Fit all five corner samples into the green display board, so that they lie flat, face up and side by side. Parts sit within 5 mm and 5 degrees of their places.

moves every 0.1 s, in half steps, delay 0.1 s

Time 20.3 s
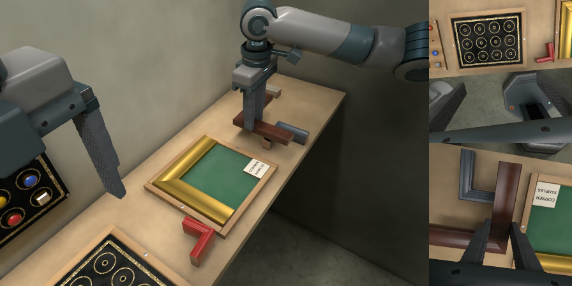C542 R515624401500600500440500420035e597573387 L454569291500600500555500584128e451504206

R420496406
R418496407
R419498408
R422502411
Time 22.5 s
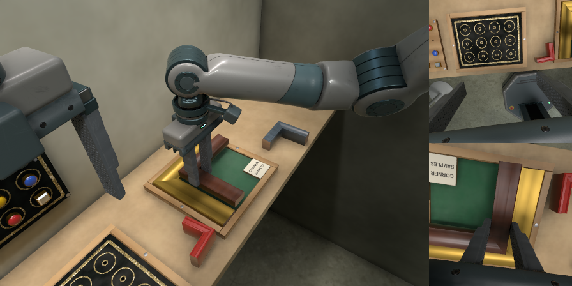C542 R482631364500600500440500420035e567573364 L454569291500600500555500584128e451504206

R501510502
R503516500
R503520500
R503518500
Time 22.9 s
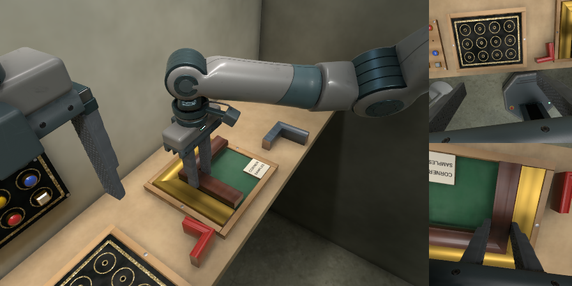C542 R482632364500600500440500420035e567573364 L454569291500600500555500584128e451504206

R503512500501500502510
R503506500500500500508
hold
R503500500500500500500
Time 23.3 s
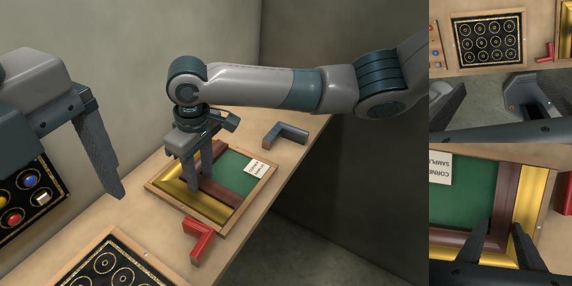C542 R482635364500600500440500420043e567574363 L454569291500600500555500584128e451504206

hold
hold
R503486500
R505472503
R510458518
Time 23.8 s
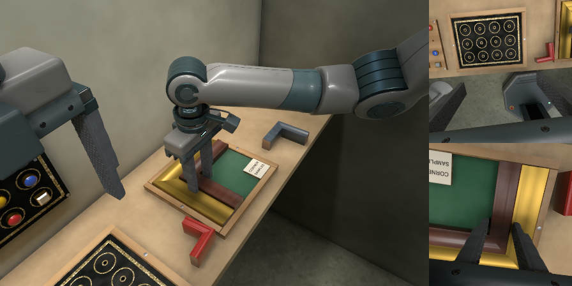C542 R482635364500600500440500420043e567574363 L454569291500600500555500584128e451504206

R519454537500500500503
R531464563
R541480586
R550492605
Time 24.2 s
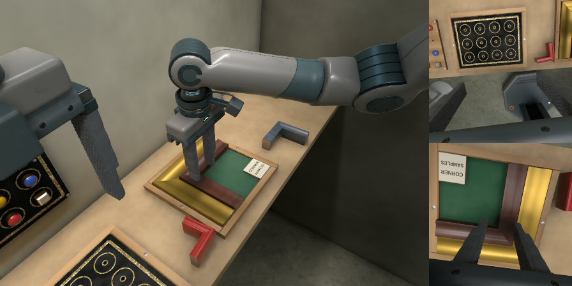C542 R484628369500600500440500420046e569573367 L454569291500600500555500584128e451504206

R556498616e544484568
R560498623
R560498626
R559498624
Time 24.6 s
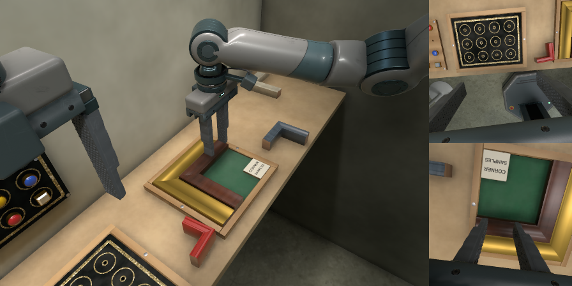C542 R493628389500600500440500420046e577571379 L454569291500600500555500584128e451504206

R559498624
R559498624
R559496624
R560498623
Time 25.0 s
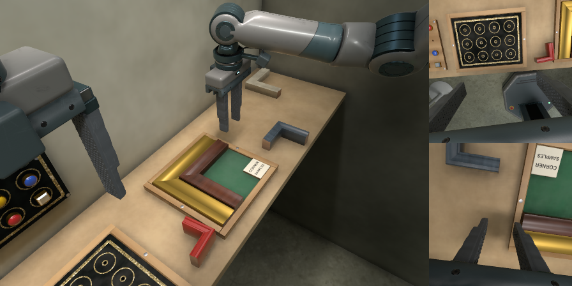C542 R503628411500600500440500420046e585567389 L454569291500600500555500584128e451504206

R559498621
R560498623
R557496623
R557496623
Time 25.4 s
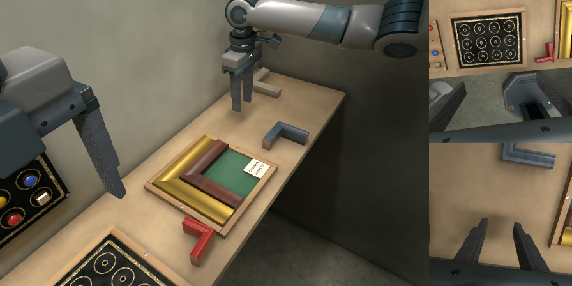C542 R513628433500600499440500420046e590561397 L454569291500600500555500584128e451504206

R559498621
R556498616
R553496608
R544496589
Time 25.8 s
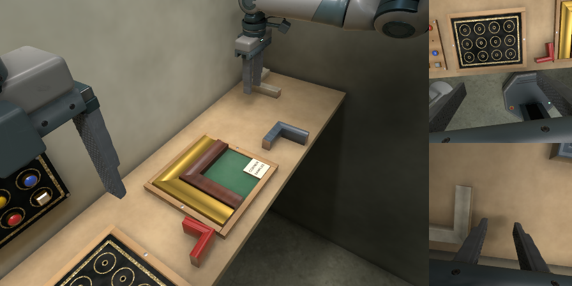C542 R522628454500600499440499420046e591554404 L454569291500600500555500584128e451504206

R535496573
R525500550
R516502531
R511504512
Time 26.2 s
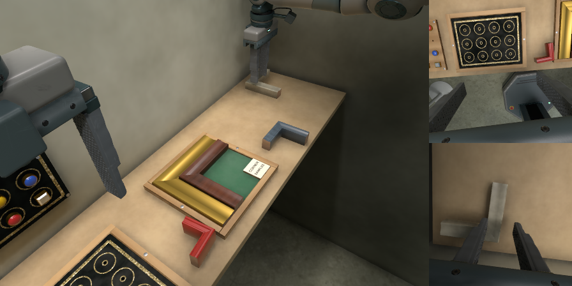C542 R529628469500600499440499420046e587546408 L454569291500600500555500584128e451504206

hold
R503498497
hold
hold
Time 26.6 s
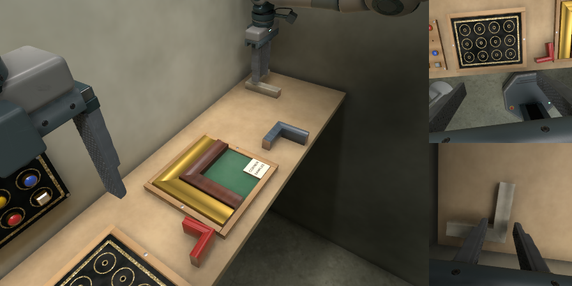C542 R530629471500600500440500420046e586545408 L454569291500600500555500584128e451504206

hold
hold
R500496494
hold
R500496494
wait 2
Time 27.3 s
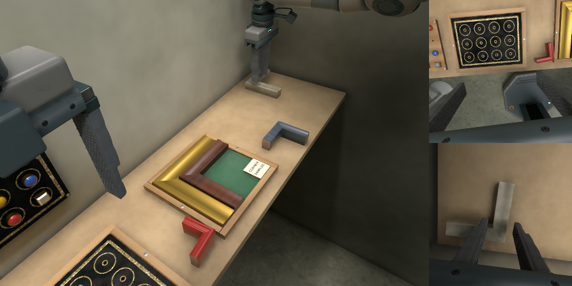C542 R529629470500600500440500420046e586545408 L454569291500600500555500584128e451504206

R503504495
R503514495
R503526495
R502534496
R502530496
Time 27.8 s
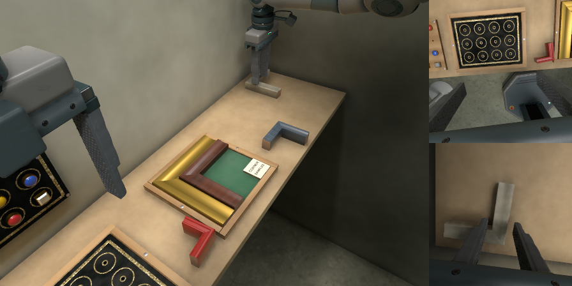C542 R530631470500600500440500420046e585545407 L454569291500600500555500584128e451504206

R502520496
R503508497
hold
hold
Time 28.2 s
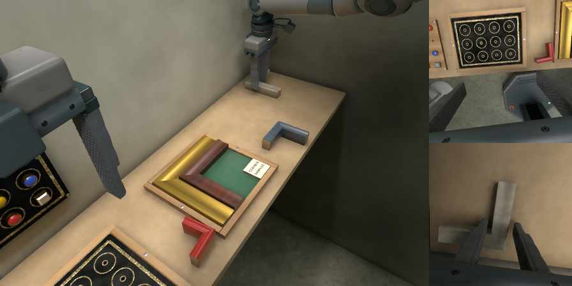C542 R529636470500600500440500420046e581544406 L454569291500600500555500584128e451504206

R502496496500500500460
R502496496500500500460
R502496496500500500462
hold
